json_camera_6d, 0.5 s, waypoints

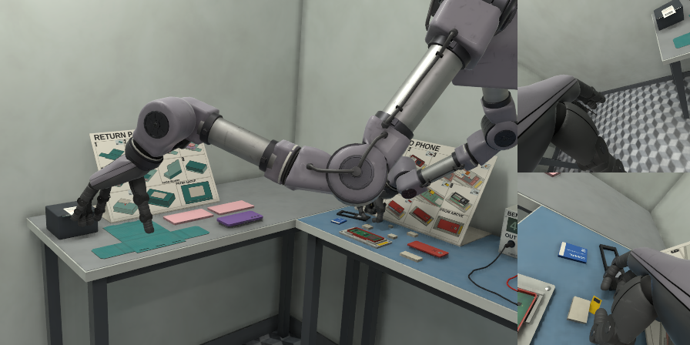R 369 161 1782, -11 97 20, -43 -23 87, 15, tips 16 26 108, 23 67 110, 5 44 74, -11 40 66, -27 38 59. L -250 89 970, -4 97 25, 93 13 -34, 96, tips 15 12 123, 26 -105 124, 5 -106 125, -16 -106 122, -40 -102 103. Base. Camera 607, 4 -97 -25
{"right": {"position": [0.369, 0.161, 1.782], "rotation": [-0.894, -0.013, -0.448, -0.434, -0.229, 0.871], "gripper": 0.015, "thumb": [0.016, 0.026, 0.108], "index": [0.023, 0.067, 0.110], "middle": [0.005, 0.044, 0.074], "ring": [-0.011, 0.040, 0.066], "little": [-0.027, 0.038, 0.059]}, "left": {"position": [-0.250, 0.089, 0.970], "rotation": [0.356, -0.222, 0.908, 0.933, 0.127, -0.335], "gripper": 0.096, "thumb": [0.015, 0.012, 0.123], "index": [0.026, -0.105, 0.124], "middle": [0.005, -0.106, 0.125], "ring": [-0.016, -0.106, 0.122], "little": [-0.040, -0.102, 0.103]}, "base": [0.000, 0.000, 0.000]}

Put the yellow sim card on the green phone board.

{"right": {"position": [0.368, 0.179, 1.786], "rotation": [-0.894, -0.005, -0.448, -0.433, -0.247, 0.867], "gripper": 0.015, "thumb": [0.016, 0.026, 0.108], "index": [0.023, 0.067, 0.110], "middle": [0.005, 0.044, 0.074], "ring": [-0.012, 0.040, 0.065], "little": [-0.027, 0.038, 0.059]}, "left": {"position": [-0.249, 0.089, 0.970], "rotation": [0.356, -0.222, 0.908, 0.933, 0.127, -0.335], "gripper": 0.096, "thumb": [0.015, 0.012, 0.123], "index": [0.026, -0.105, 0.124], "middle": [0.005, -0.106, 0.125], "ring": [-0.016, -0.106, 0.122], "little": [-0.040, -0.102, 0.103]}, "base": [0.000, 0.000, 0.000]}
